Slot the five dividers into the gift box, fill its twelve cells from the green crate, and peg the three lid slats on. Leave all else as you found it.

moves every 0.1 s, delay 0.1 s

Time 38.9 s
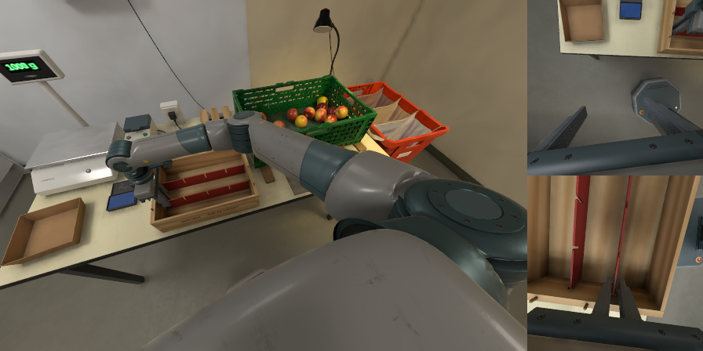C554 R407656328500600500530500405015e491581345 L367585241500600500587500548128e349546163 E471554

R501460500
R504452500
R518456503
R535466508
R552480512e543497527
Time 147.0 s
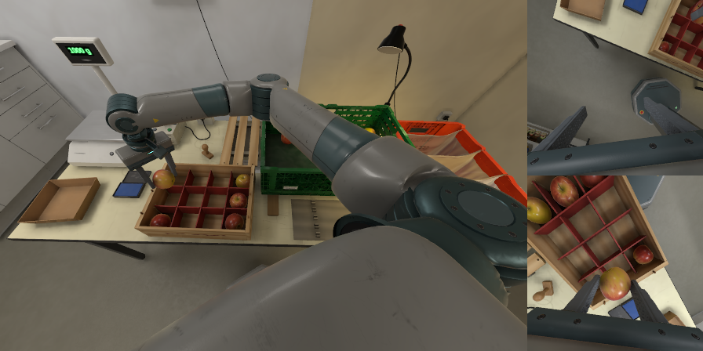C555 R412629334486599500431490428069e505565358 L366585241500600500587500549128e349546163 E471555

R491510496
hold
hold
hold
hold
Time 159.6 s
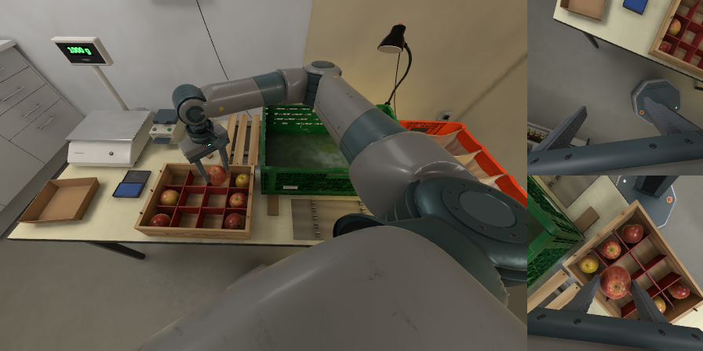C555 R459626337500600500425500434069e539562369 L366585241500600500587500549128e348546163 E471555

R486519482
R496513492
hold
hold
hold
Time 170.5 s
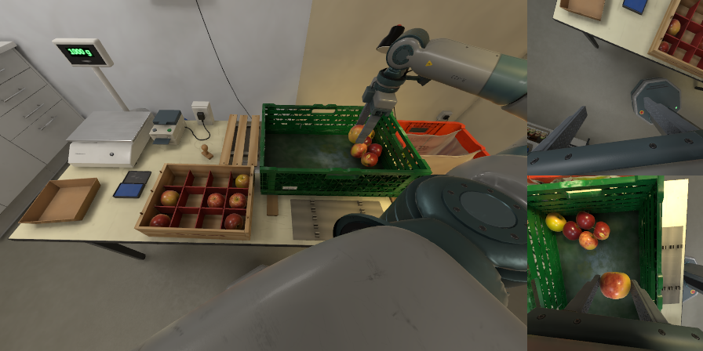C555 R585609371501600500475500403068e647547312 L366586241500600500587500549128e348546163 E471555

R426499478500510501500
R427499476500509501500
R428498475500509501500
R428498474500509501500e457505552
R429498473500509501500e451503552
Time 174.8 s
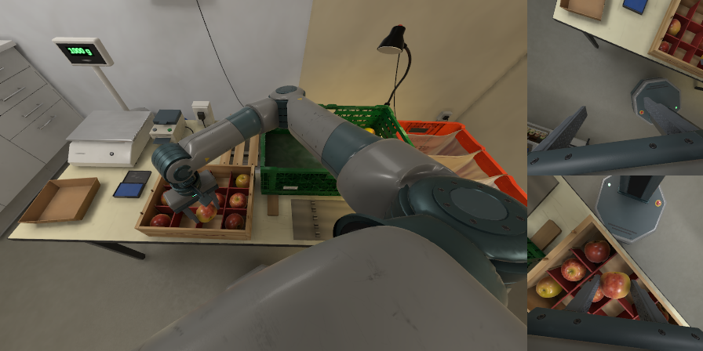C555 R453643309501600500423500437068e519574362 L366586241500600500587500548128e349546163 E471555

R501537500
R501531499
R501524500
R502519499500501501510e502509497
R501512500500501501504
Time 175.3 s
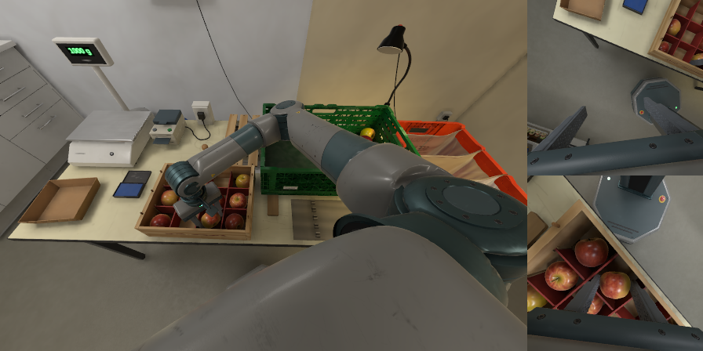C555 R453658309500600500423500437068e521584360 L366586241500600500587500548128e349546163 E471555

hold
hold
hold
hold
R502486499
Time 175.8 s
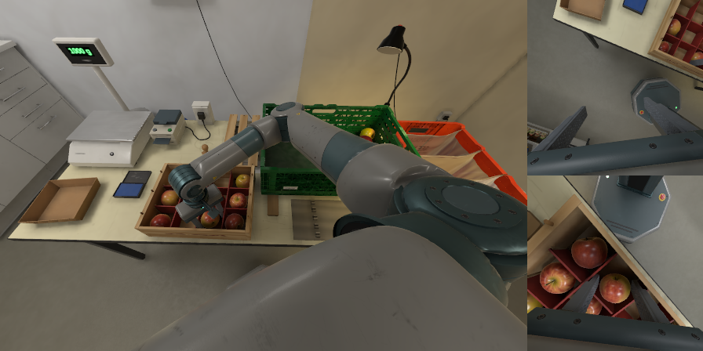C555 R453660309500600500422500437072e521585359 L366586241500600500587500548128e349546163 E471555

R502471499
R501452500
R503441501
R515441506500501500500
R531446512500503500514
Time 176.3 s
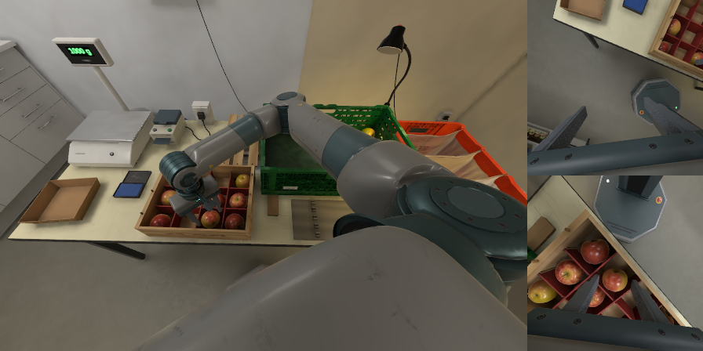C555 R453645309499600500422499437072e520579361 L366586241500600500587500548128e349546163 E471555

R547456518500505499500
R557462522500506499500e555472517
R562467525500507499500e565474515
R564468526500507500500e571473511
R564470526500508499500
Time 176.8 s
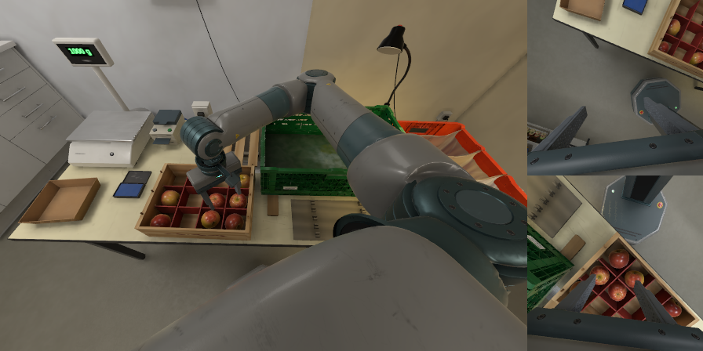C555 R472628317499600500418500443086e537566368 L366586241500600500587500548128e348546163 E471555

R565470526500508499500
R566474527500508499500
R568478527499507499500
R569486528499508499500
R570492528500508499500e593489475
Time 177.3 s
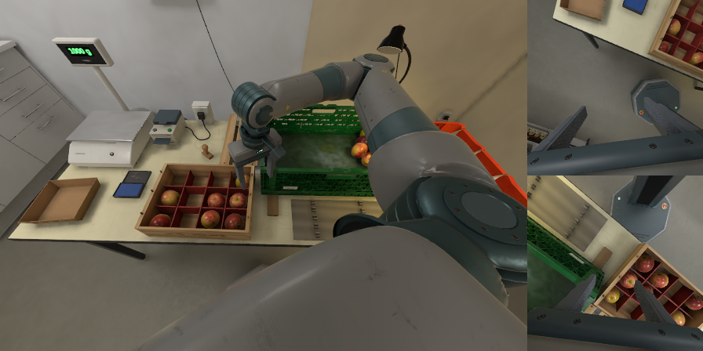C555 R498618329499600500412499452086e570558369 L366586241500600500587500549128e348546163 E471555

R570496528500508500500
R570498528500508500500
R570499528500508499500
R571500528500508499500
R571500528501508499500
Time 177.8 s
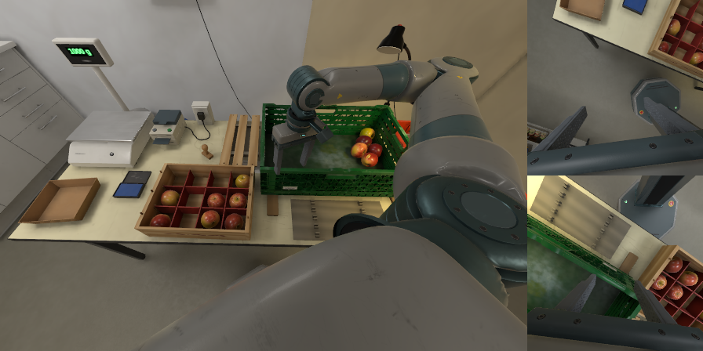C555 R526616341499600500407499463086e607554355 L366586241500600500587500549128e348546163 E471555

R571500528501508499500
R570500528501508499500
R570502529500508500500
R569506528500508500500
R569510528501508500500
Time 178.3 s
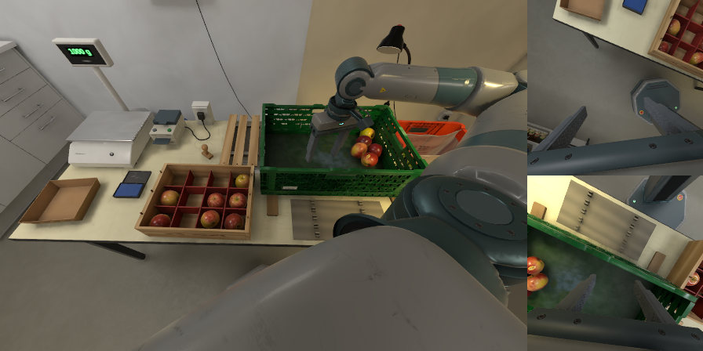C555 R554617353499600499404499473086e634551332 L366586241500600500587500548128e348546163 E471555

R569514527501508499500
R568517528501508499500
R568518528501508499500e519495465
R568518528501508499500e516496470
R568518527501508499500e512498475
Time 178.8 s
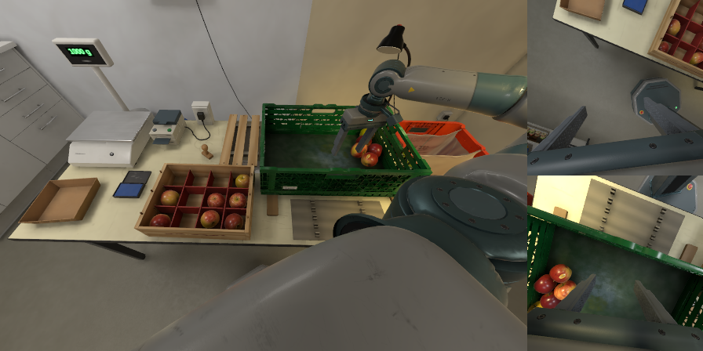C554 R581623364499600500401499484086e647547313 L366585241500600500587500548128e348545163 E471555

R568518527501508499500e509497480
R568519527501508500500e507498484
R566519527501508500500
R563517526501507499500
R558516523501507499500
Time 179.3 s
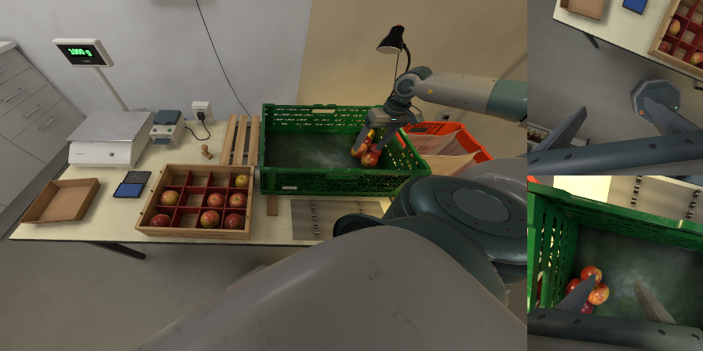C554 R609631376499600500400499496086e650547304 L366586241500600500587500548128e348546163 E471555

R545512518
R532508513501504499500
R517504507
R508501503
hold
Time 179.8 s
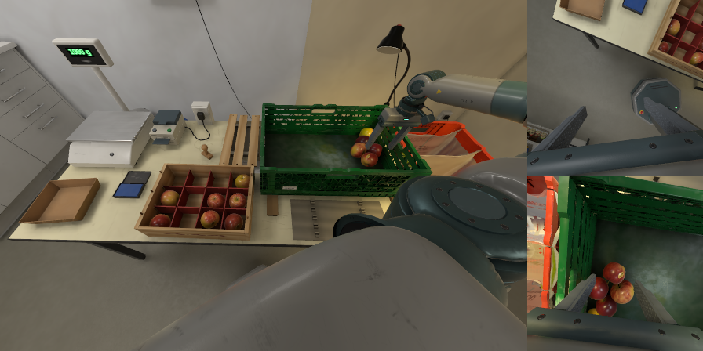C555 R624636382500600500400500502086e650546304 L366586241500600500587500549128e348546163 E471555

R500499500500500500500
R500499499
hold
hold
R500508499500500500497
R499519499
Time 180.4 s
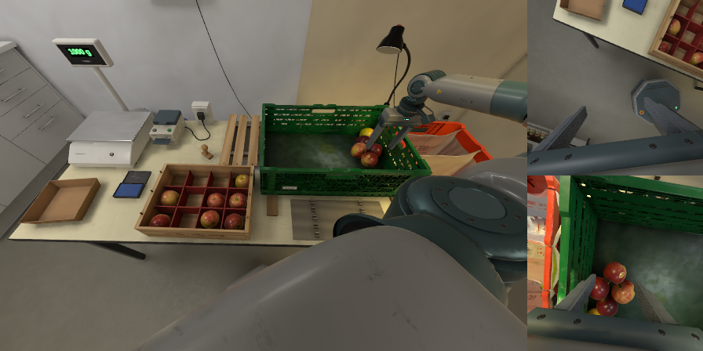C555 R624636382500600500400500502086e650546305 L366586241500600500587500548128e348546163 E471555

R499532499
R499540499
R500541499
R500536499
R500528499
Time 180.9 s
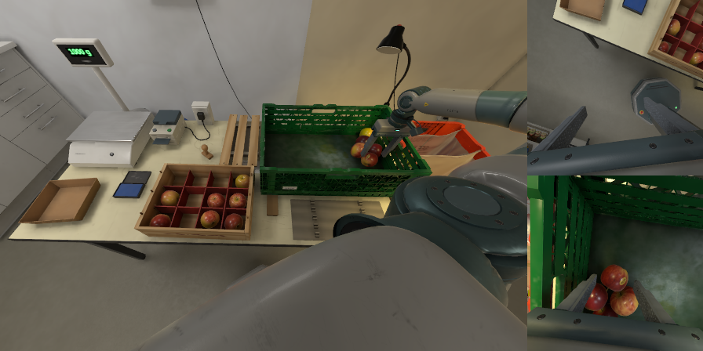C555 R624650382500600499400500502083e649548308 L366586241500600500587500548128e348546163 E471555

R500520499
R500512499
hold
hold
R500499499501500500493
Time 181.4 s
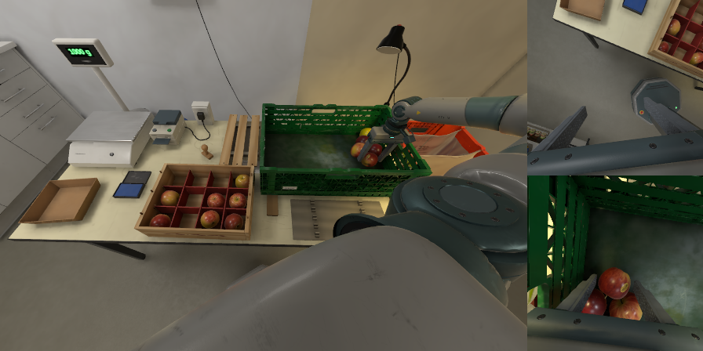C555 R624657382500600500400500502083e647549311 L366586241500600500587500548128e348546163 E471555

hold
R500499499500500500493
R500499499
R500499499500500500493
hold
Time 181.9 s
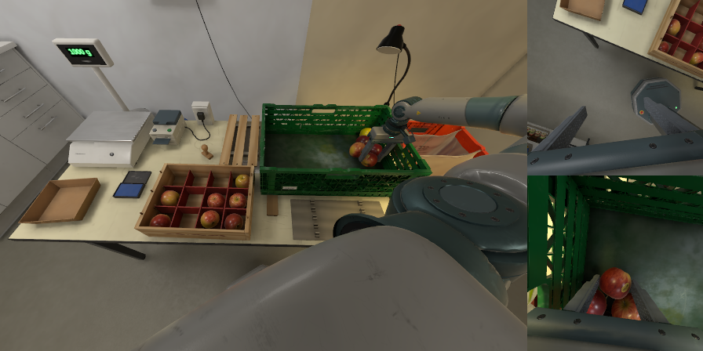C555 R624657382500600500400500502069e647549311 L366586241500600500587500549128e348546163 E471555

R500499499500500500493
hold
hold
hold
hold
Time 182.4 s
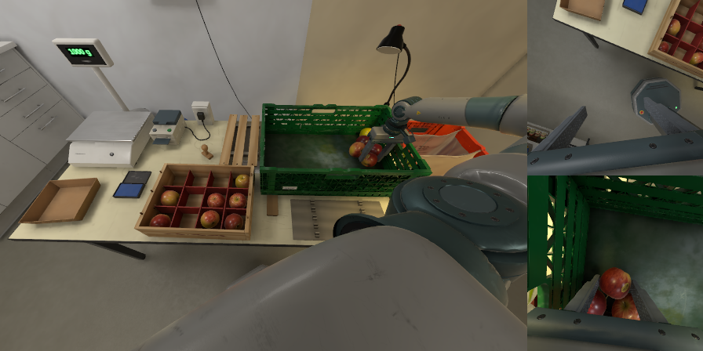C555 R624657382500600500400500502068e647549311 L366586241500600500587500548128e348546163 E471555

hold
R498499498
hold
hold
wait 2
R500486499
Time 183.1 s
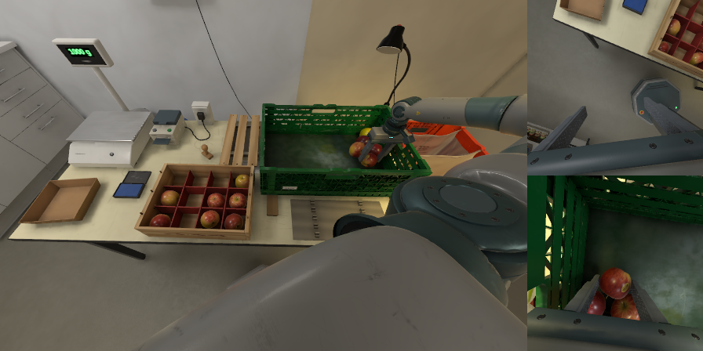C555 R623657382500600500400500502068e647549311 L366586241500600500587500548128e348546163 E471555

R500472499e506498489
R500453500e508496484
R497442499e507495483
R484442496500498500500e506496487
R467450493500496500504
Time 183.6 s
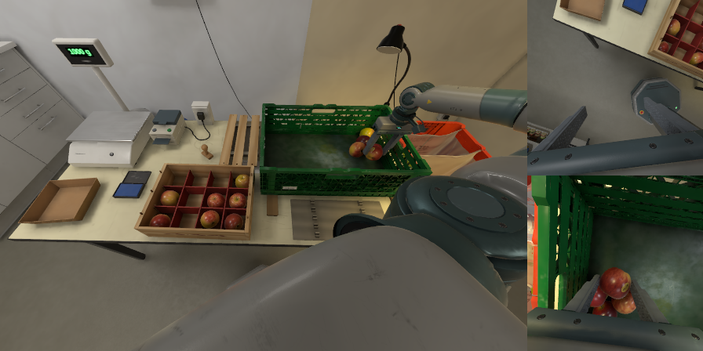C555 R623642382500600500400500502069e649547307 L366585241500600500587500549128e347546163 E471555

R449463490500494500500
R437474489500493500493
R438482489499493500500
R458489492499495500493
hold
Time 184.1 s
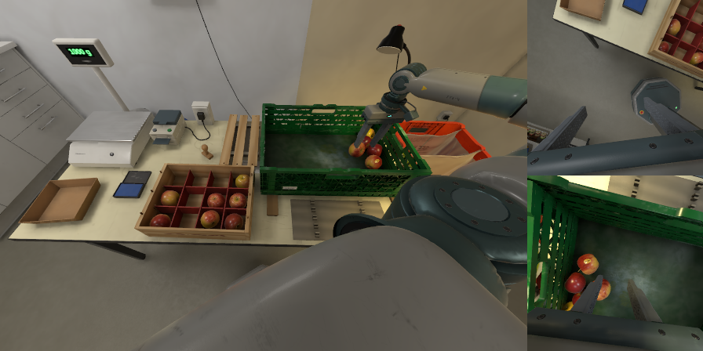C555 R602629379500600501400500493051e649547308 L366586242500600500587500548128e348546163 E471555

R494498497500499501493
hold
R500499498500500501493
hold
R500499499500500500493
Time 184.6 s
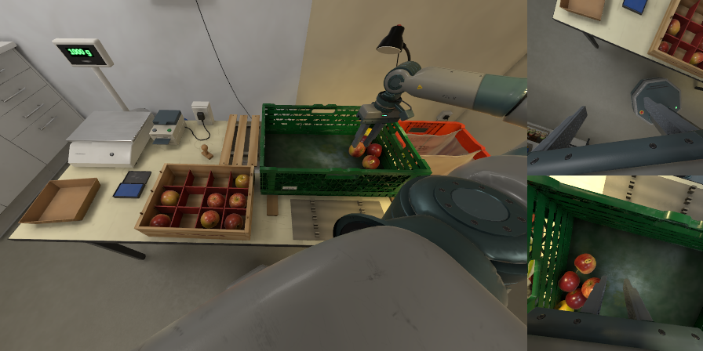C555 R599629378500600500400500492037e648547310 L366586241500600500587500549128e348546163 E471555

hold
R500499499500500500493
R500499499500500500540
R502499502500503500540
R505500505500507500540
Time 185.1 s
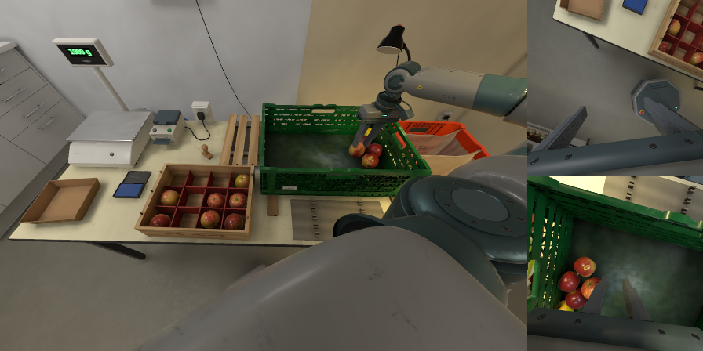C555 R599629378500600500400500492050e648547310 L366586241500600500587500548128e348546163 E471555

R507501508500514500521
R508502510500519500500
R509503511500522500500
R510503513500523500500
R511503513501523500500
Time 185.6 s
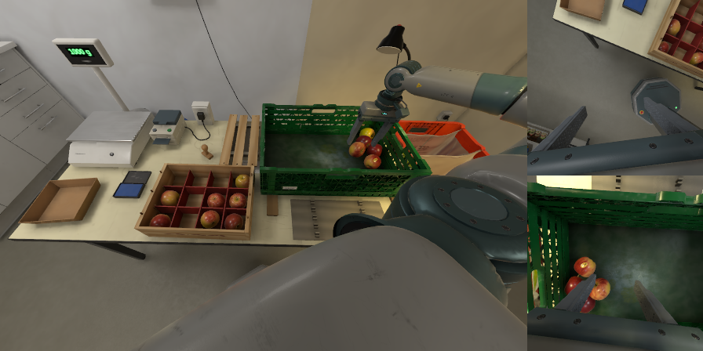C555 R602630382500600500401500514086e647548311 L366586241500600500587500548128e348546163 E471555

R511503513501523500500
R511504513501524500500
R511504513500524500500
R511504513500524499500
R511504513500523499500
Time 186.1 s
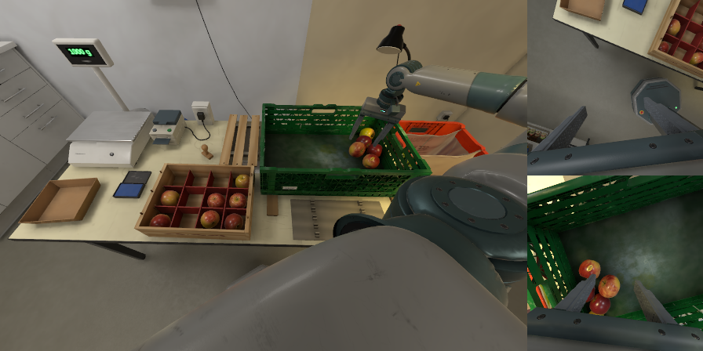C555 R606632388499600500411499546086e646548313 L366586241500600500587500548128e348546163 E471555

R511504513500523499500
R511503513500523500500
R511503513500524500500
R511503513500523500500
R510504513500522500500
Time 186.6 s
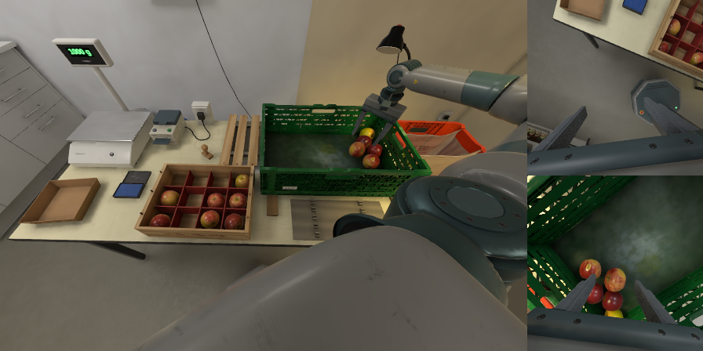C555 R611633393500600500431500573086e644549317 L366586241500600500587500548128e348546163 E471555

R509503511501520500500
R507502508501515499500
R505501506501511499500
hold
R501500501500503500500
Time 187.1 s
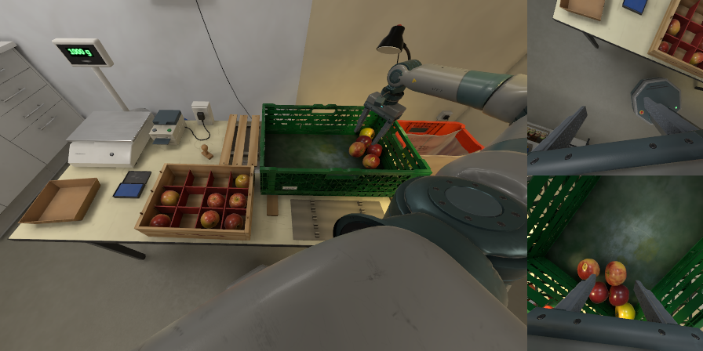C555 R614635397500600500450500587086e643550319 L366586241500600500587500548128e348546163 E471555

R500499500
R500499499
hold
hold
R500508499500500500493
R500519499
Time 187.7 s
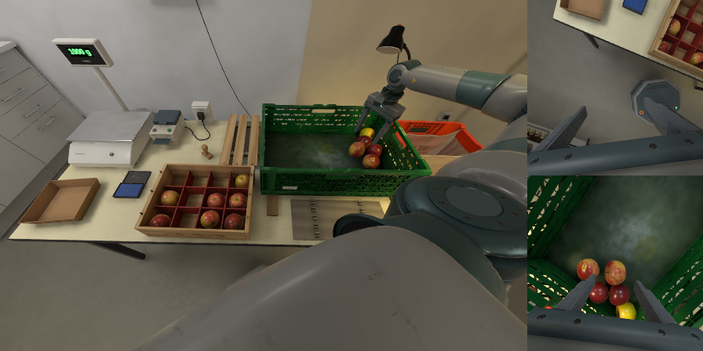C555 R614635398500600500451500587086e643550320 L366586241500600500587500549128e348546163 E471555

R500533499
R500541499
R500541499
R500537499
R500528498501500500497
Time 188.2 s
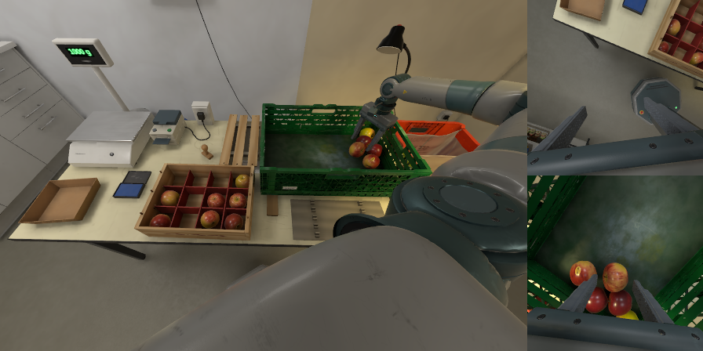C555 R614647398500600499451501587079e641552322 L366586241500600500587500548128e348546163 E471555

R501520499
R500511498
hold
hold
R500500499500500500493
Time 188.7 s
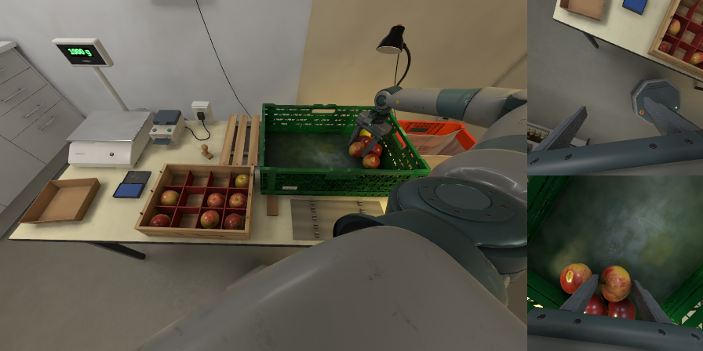C555 R614656398500600500451500587076e640554324 L366586241500600500587500548128e348546163 E471555

hold
R500499499500500500493
hold
R500499499500500500493
hold
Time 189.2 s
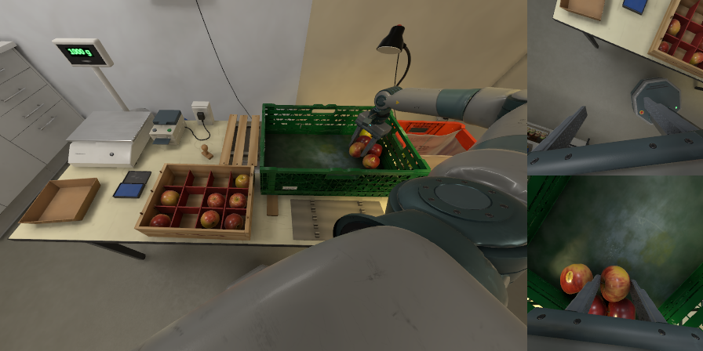C555 R614656398500600500451500587065e640554324 L366586241500600500587500549128e348546163 E471555

R500499500500500500493
R500499500500500500504
hold
hold
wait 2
R500487499
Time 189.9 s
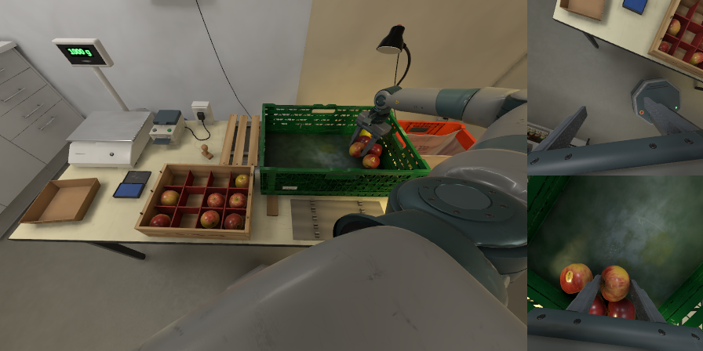C555 R614656398500600500451500587064e639554324 L366586241500600500587500548128e348546163 E471555

R500472499
R500454499501500500504
R498443498500499500500
R487443495500496500500
R472451491500491500500
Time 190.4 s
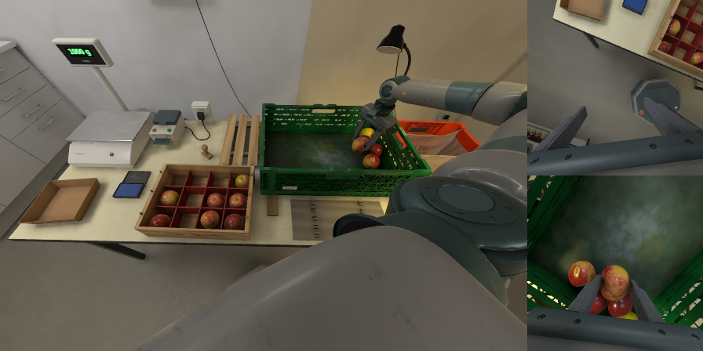C555 R614645398500600500451500587062e641551321 L366586241500600500587500548128e348546163 E471555

R454463486500486500500
R441473483500482500500
R433479481499479500500
R431480480499478500500
R430481479499478501500
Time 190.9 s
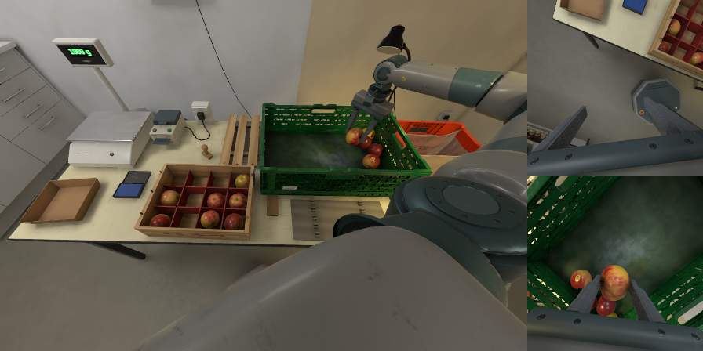C555 R596630393501600501436500576062e641550322 L366586241500600500587500548128e348546163 E471555

R429481479500478501500e482502525 Le500501501
R429481479500478501500
R429481479500478500500
R427480479500477500500
R429481479499478500500
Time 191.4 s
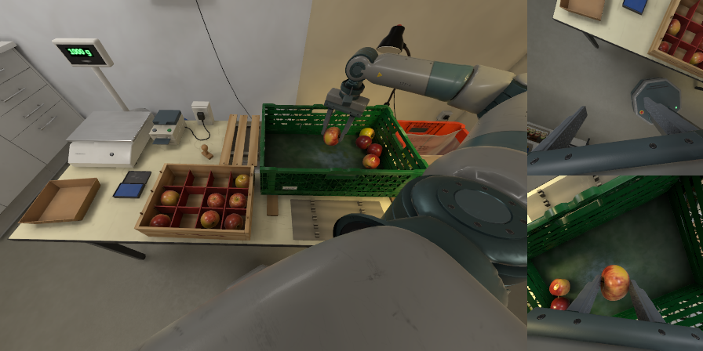C555 R568623385500600501415500553062e634552332 L366586241500600500587500549128e348546163 E471555

R429481479499478501500
R430482479499478501500
R430482478500478501500e453498539
R430481479500478500500
R430481479500478500500
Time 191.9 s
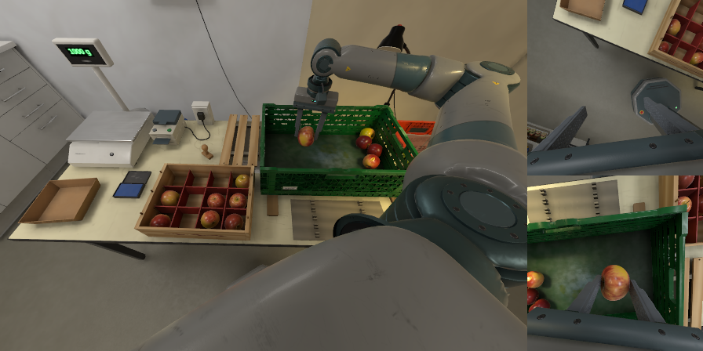C555 R539616377500600500403500524062e618553347 L366586241500600500587500548128e348546163 E471555

R430482479500478500500
R432483480500479501500
R434485480500480501500
R434489480500479501500e435497526
R433495480500479500500e432496524
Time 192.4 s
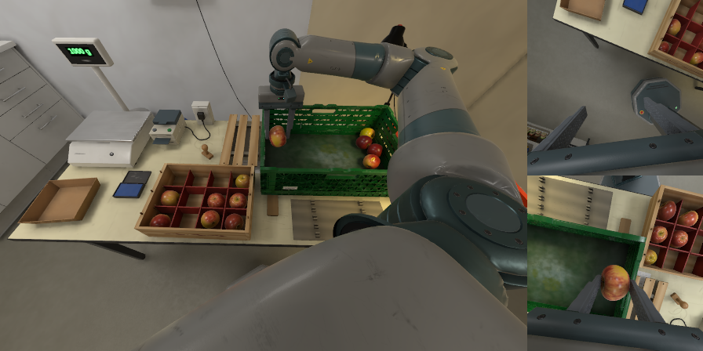C555 R511609369500600500400500494062e595551361 L366586241500600500587500548128e348546163 E471555

R433506480500479500500 Le500499501
R435516481500480501500
R437526481500480501500
R438532481500480501500
R438535482500480501500
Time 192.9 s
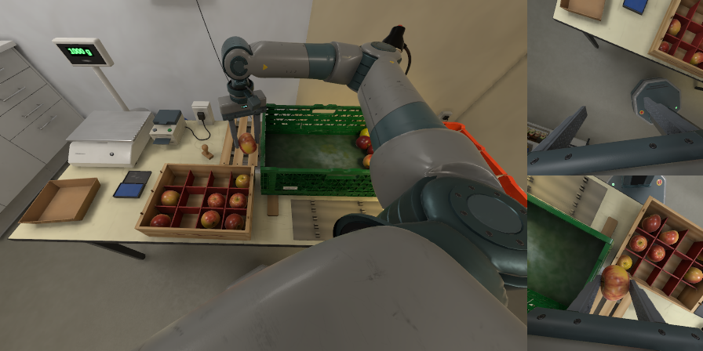C555 R484612361501600500406501465062e568552369 L366586241500600500587500549128e349546163 E471555

R439535482500480501500
R443533483500481501500
R450531485501483501500
R465526489501488501500
R480521493
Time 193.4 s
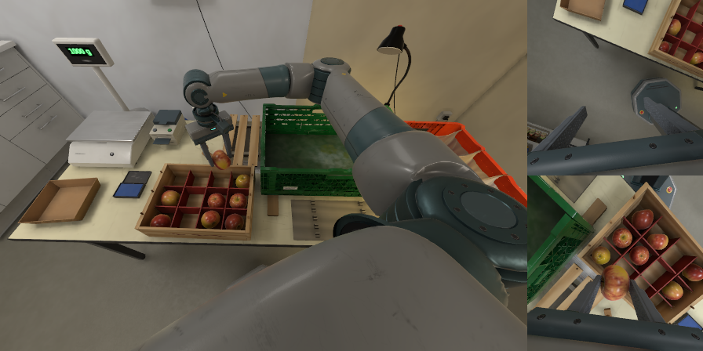C555 R460626354501600500419501441062e543561369 L366586241500600500587500549128e349546163 E471555

R492514497
hold
hold
hold
hold
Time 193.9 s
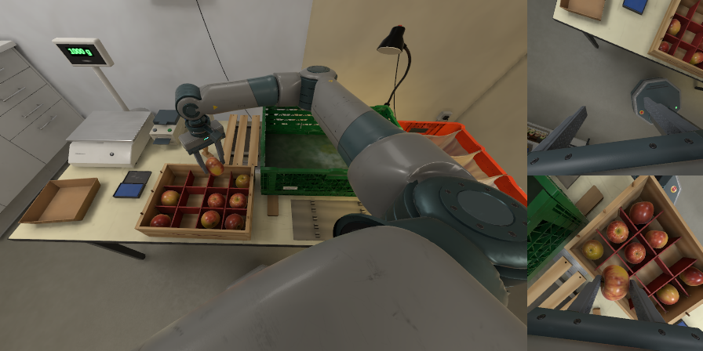C555 R454632352500600500423500437062e537564368 L366586241500600500587500548128e349546163 E471555

hold
hold
R503499500
R503499501
hold
R502498500
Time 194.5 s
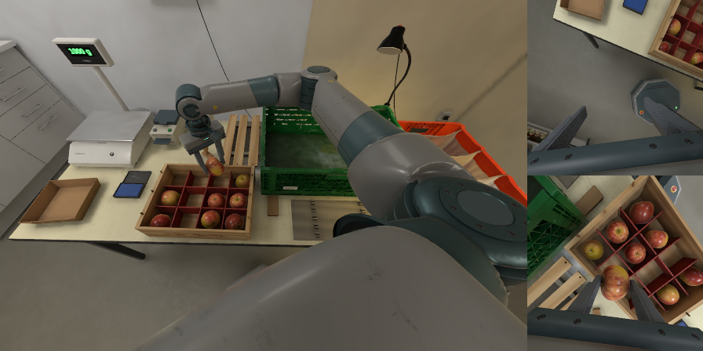C555 R454632353500600500422500437062e538564368 L366586241500600500587500549128e349546163 E471555

hold
hold
R501508500
R501520500
R501534499
R501542499
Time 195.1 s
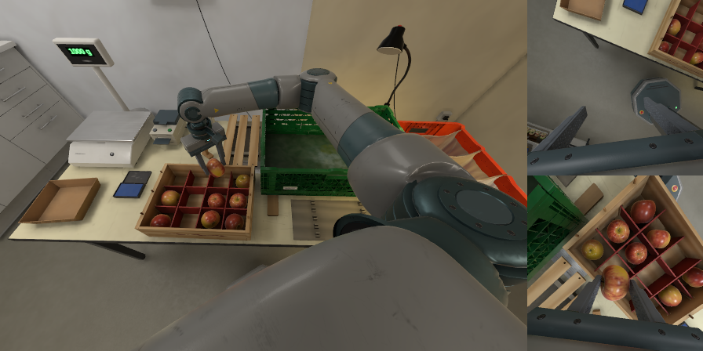C555 R454636353500600500422500437062e538566368 L366586241500600500587500549128e349546163 E471555

R501544499
R501543499
R502537499
R502531499
R502524500
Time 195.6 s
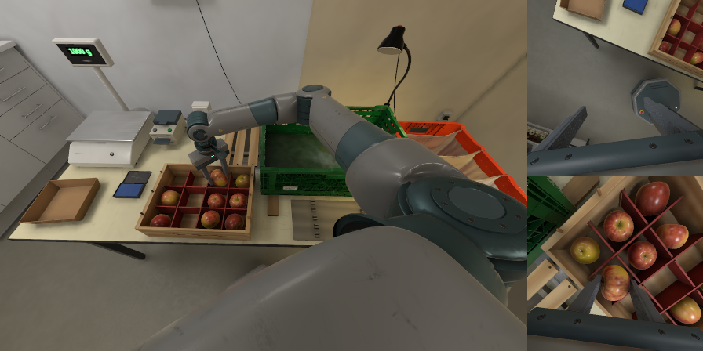C555 R454653352500600500422500437062e538576366 L366586241500600500587500548128e349546163 E471555

R501519500500500501510
R501512500500500500505
hold
hold
hold
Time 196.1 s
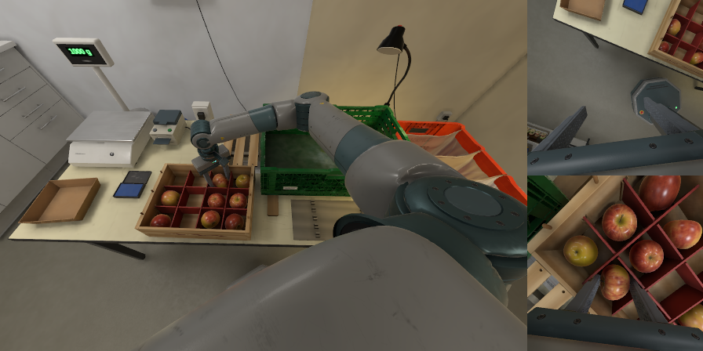C555 R454660353500600500422500437067e538580365 L366586241500600500587500548128e349546163 E471555

hold
hold
R501486499
R501471499
R501452500e502471508
R504440500
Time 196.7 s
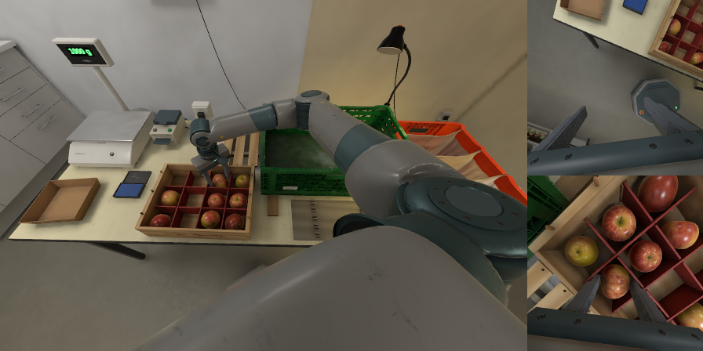C555 R454657353500600500422500437067e538578365 L366586241500600500587500549128e349546163 E471555

R515436502500498500500
R529439503500495500520
R543445506500492500500
R553450507499490500500
R559454509499489500500
